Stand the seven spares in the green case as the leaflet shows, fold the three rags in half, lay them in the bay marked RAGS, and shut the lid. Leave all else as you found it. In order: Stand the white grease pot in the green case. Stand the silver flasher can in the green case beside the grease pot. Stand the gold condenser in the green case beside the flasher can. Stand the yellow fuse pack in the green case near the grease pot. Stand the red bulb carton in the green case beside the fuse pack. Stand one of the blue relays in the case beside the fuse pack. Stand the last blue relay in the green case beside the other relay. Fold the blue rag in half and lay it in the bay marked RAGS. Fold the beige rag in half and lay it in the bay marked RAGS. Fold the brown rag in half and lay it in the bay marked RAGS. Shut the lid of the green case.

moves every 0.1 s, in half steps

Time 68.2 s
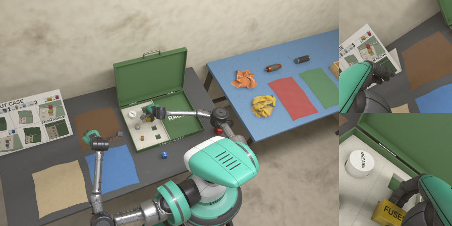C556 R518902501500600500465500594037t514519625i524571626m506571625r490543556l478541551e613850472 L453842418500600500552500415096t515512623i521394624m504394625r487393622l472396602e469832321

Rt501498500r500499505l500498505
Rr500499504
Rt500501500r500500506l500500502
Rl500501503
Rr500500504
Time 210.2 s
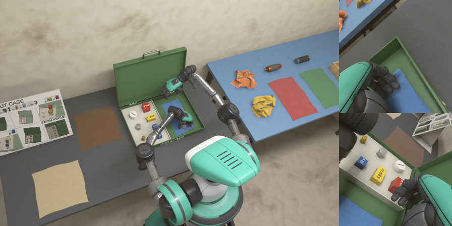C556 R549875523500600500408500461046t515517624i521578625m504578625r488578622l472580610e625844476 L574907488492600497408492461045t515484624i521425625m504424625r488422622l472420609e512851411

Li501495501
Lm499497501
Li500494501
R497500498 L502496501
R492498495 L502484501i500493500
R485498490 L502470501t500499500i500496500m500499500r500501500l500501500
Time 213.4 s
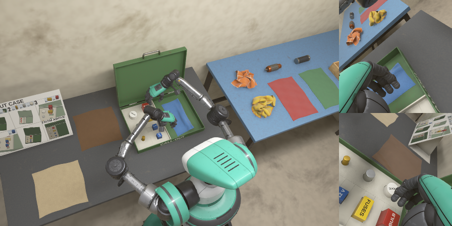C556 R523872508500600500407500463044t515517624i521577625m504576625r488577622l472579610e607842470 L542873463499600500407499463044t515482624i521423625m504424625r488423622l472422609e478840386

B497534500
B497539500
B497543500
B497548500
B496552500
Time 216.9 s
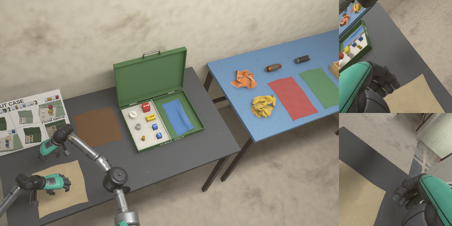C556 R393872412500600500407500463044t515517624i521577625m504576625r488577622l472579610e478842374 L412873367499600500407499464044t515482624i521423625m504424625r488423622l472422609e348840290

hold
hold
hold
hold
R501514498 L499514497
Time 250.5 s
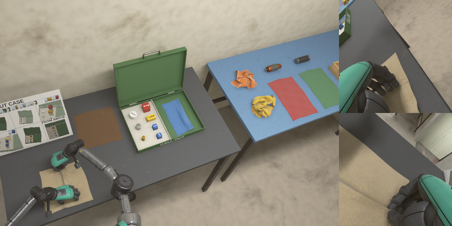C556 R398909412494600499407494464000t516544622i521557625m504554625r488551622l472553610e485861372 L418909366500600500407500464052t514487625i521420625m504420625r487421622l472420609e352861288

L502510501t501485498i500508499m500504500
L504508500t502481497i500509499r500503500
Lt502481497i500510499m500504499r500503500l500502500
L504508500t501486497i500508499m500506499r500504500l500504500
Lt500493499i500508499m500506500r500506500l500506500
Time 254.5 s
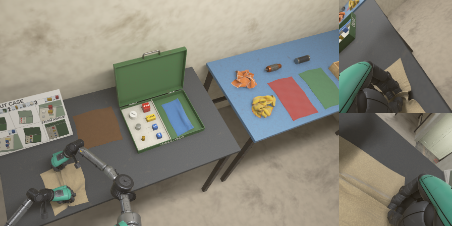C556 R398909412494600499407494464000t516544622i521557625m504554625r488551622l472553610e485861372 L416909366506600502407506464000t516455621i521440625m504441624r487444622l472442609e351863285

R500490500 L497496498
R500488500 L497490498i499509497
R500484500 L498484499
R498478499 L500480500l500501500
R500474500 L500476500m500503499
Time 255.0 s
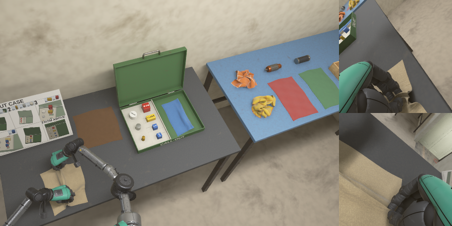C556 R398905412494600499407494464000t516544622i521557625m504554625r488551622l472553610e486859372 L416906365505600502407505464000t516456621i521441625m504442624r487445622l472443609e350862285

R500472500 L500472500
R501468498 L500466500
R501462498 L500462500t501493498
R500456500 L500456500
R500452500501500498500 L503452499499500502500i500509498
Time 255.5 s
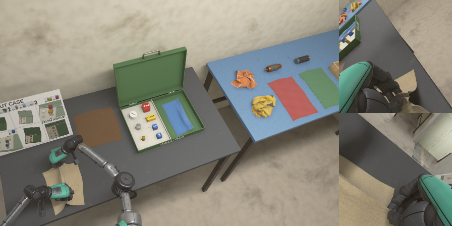C556 R398896412494600499407494464000t516544622i521557625m504554625r488551622l472553610e487856373 L415898366505600502407505464000t516456621i521441625m504443624r487445622l472444609e349859286

R500452500 L503450499i500509497r500501500
R500450500502500497500 L503450499499500502500t501492497m501503499l500501500
R500452500 L500450500499500502500i499509497r500502500e496470510
R498450499500500496500 L500450500
R500450500 L500450500498500503500
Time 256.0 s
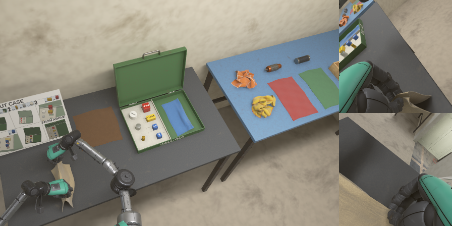C556 R398884412496600500407496464000t516544622i521557625m504554625r488551622l472553610e486850375 L416885366503600501407503463000t516456622i521442625m504443624r487447622l472445609e349853288

R500450500501500498500 L503450499
R500450500501500498500 L503450499
R500452500502500497500 L501450498499500502500
R498456499502500497500 L500456500498500503500
R498466499502500497500 L500466500
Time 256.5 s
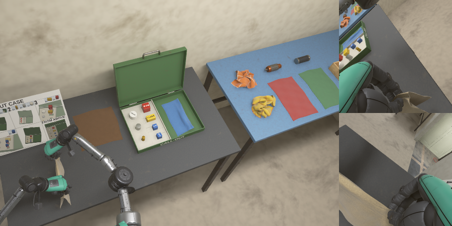C556 R398872412498600501407499464000t516544622i521557625m504554625r488551622l472553610e484844375 L416873365501600500407500463000t516456622i521442625m504443624r487447622l472445609e349847291

R500480500 L503480499
R500492500
hold
hold
hold
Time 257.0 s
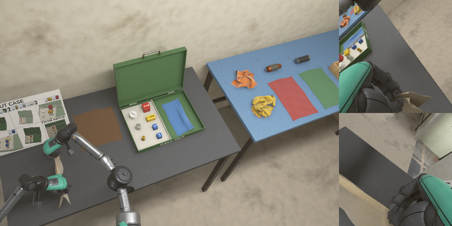C556 R397869412499600501407500464000t516544622i521557625m504554625r488551622l472553610e483842375 L416871366500600499407500463000t516456622i521442625m504443624r487447622l472445609e350845292

hold
hold
hold
hold
hold
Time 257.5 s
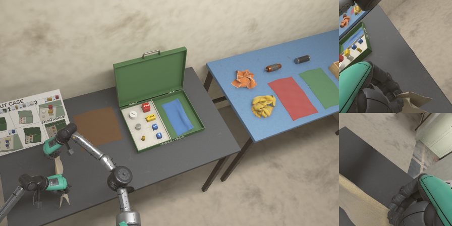C556 R398869412499600501407500464000t516544622i521557625m504554625r488551622l472553610e483842375 L416871366500600499407500463000t516456622i521442625m504443624r487447622l472445609e350846292

hold
hold
hold
hold
hold
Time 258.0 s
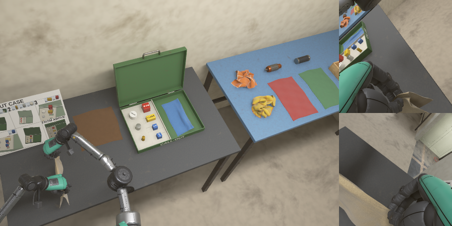C556 R398869412499600501407500464000t516544622i521557625m504554625r488551622l472553610e483842375 L416871366500600499407500463000t516456622i521442625m504443624r487447622l472445609e350846292

hold
hold
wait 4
R500490500 L500490500
R500482500 L500478500
R500472500 L500468500
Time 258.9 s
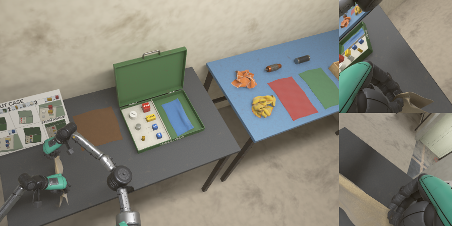C556 R397868413499600501407500464000t516544622i521557625m504554625r488551622l472553610e483841375 L416869366500600499407500463000t516456622i521442625m504443624r487447622l472445609e350845292

R501468498 L499464497
R501466498 L499462497
R500470500 L501466498e502476504
R500476500 L501474498
R500480500 L500480500
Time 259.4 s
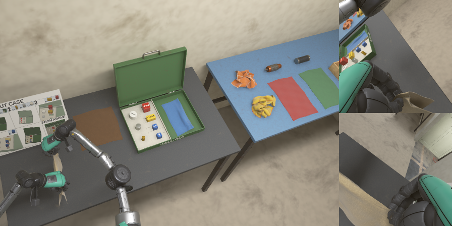C556 R398860412499600501407500464000t516544622i521557625m504554625r488551622l472553610e481837375 L416861365500600499407500463000t516456622i521442625m504443624r487447622l472445609e350840293

L500490500
R500496500
hold
L501498498
hold
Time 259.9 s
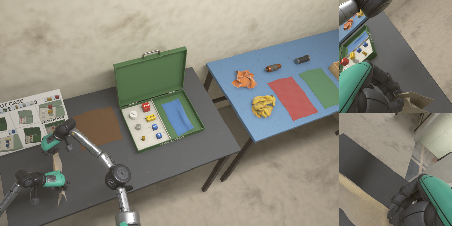C556 R398859412499600501407500464000t516544622i521557625m504554625r488551622l472553610e481837375 L416859365500600499407500463000t516456622i521442625m504443624r487447622l472445609e351839293

hold
hold
L501498498
hold
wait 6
B500497500
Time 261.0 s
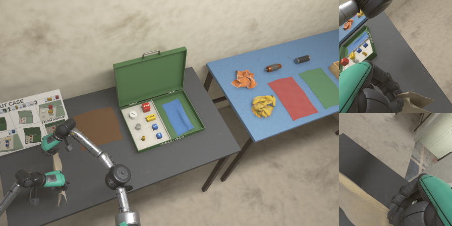C556 R398859412499600501407500464000t516544622i521557625m504554625r488551622l472553610e481837375 L416859365500600499407500463000t516456622i521442625m504443624r487447622l472445609e351839293

B501492500
B501485500
B502479500
B502472500
B503466500
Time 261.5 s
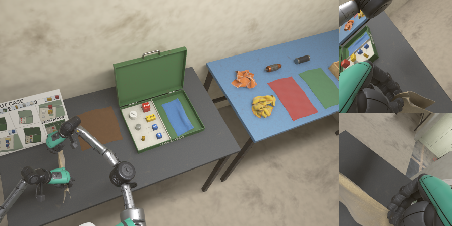C556 R404859417500600501407500464000t516544622i521557625m504554625r488551622l472553610e487837380 L422859370500600499407500463000t516456622i521442625m504443624r487447622l472445609e357839298

L502500501 B504460500
B504455500
B504450500
B505446500
B506441500
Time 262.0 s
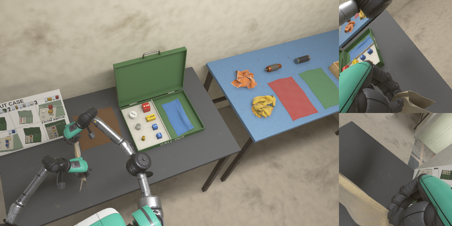C556 R423859431499600501407500464000t516544622i521557625m504554625r488551622l472553610e506837394 L441859384500600499407500463000t516456622i521442625m504443624r487447622l472445609e376839312

B506437500
B505434500
B506432499
B506429499
B506427500
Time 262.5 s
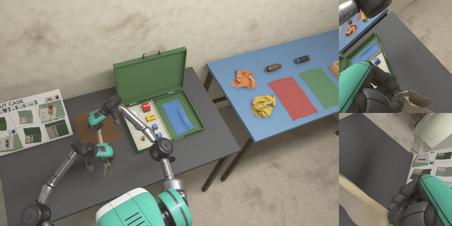C556 R450859452499600501407500464000t516544622i521557625m504554625r488551622l472553610e533837414 L468859405500600499407500463000t516456622i521442625m504443624r487447622l472445609e403839333

B506426500
B507426500
B507426500
B506427500
B506429500
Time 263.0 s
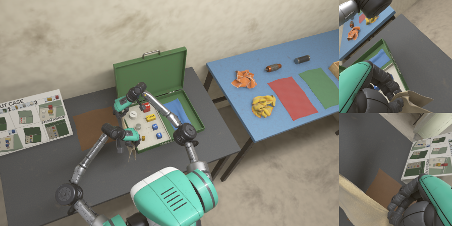C556 R480859475499600501407500464000t516544622i521557625m504554625r488551622l472553610e564837437 L498859428500600499407500463000t516456622i521442625m504443624r487447622l472445609e433839356

B506431500
B506433500
B505436499
B505440499
B505444500
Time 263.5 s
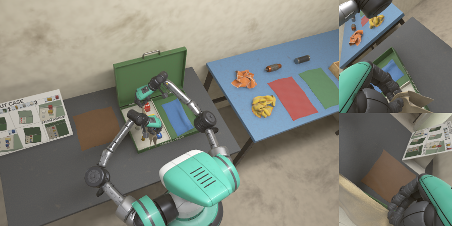C556 R508859495499600501407500464000t516544622i521557625m504554625r488551622l472553610e591837457 L526859448500600499407500464000t516456622i521442625m504443624r487447622l472445609e460839376

B505449500
B504454500
B504459500
B503465500
B503471500
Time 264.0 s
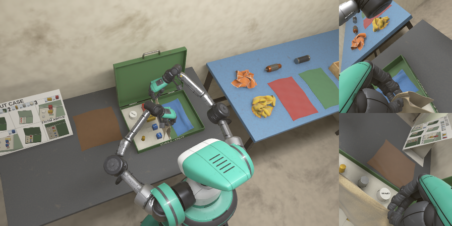C556 R526859509499600501407500464000t516544622i521557625m504554625r488551622l472553610e609837471 L544859462500600499407500464000t516456622i521442625m504443624r487447622l472445609e478839390

B502477500
B502483500
B501490500
hold
hold
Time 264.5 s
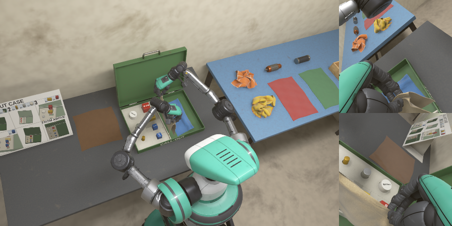C556 R532859514499600501407500464000t516544622i521557625m504554625r488551622l472553610e615837476 L550859467500600499407499464000t516456622i521442625m504443624r487447622l472445609e484839395

hold
hold
hold
hold
hold
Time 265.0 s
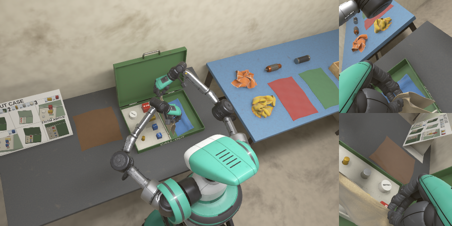C556 R532859514499600501407500464000t516544622i521557625m504554625r488551622l472553610e615837476 L550859467500600499407500464000t516456622i521442625m504443624r487447622l472445609e484839395

hold
hold
hold
hold
hold
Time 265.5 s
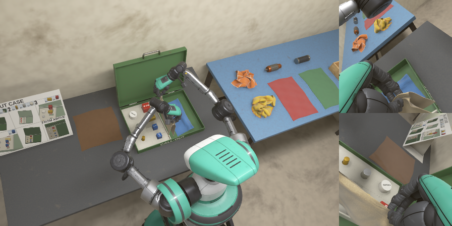C556 R532859514499600501407500464000t516544622i521557625m504554625r488551622l472553610e615837476 L550859467500600499407500464000t516456622i521442625m504443624r487447622l472445609e484839395

hold
hold
hold
hold
hold
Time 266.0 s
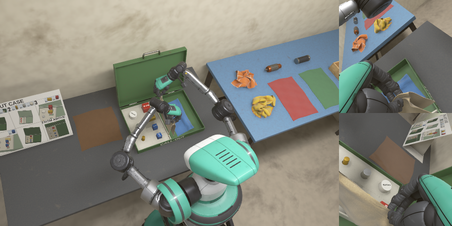C556 R532859514499600501407500464000t516544622i521557625m504554625r488551622l472553610e615837476 L550859467500600499407500464000t516456622i521442625m504443624r487447622l472445609e484839395

hold
hold
hold
hold
hold
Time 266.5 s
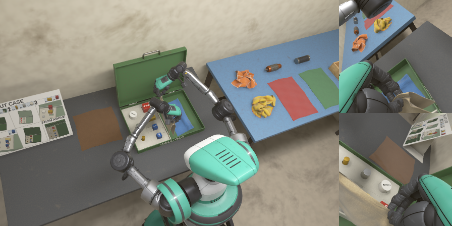C556 R532859514499600501407500464000t516544622i521557625m504554625r488551622l472553610e615837476 L550859467500600499407500464000t516456622i521442625m504443624r487447622l472445609e484839395

hold
hold
hold
hold
hold
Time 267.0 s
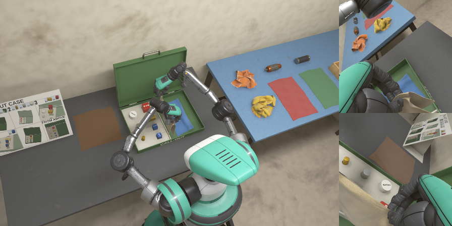C556 R532859514499600501407500464000t516544622i521557625m504554625r488551622l472553610e615837476 L550859467500600499407500464000t516456622i521442625m504443624r487447622l472445609e484839395

R502506508 L503506507
R504516517 L507514516500498500500
R506524525 L509524527500496500500
R507528530498502499500 L510528532500494500500
R506530532 L512530533
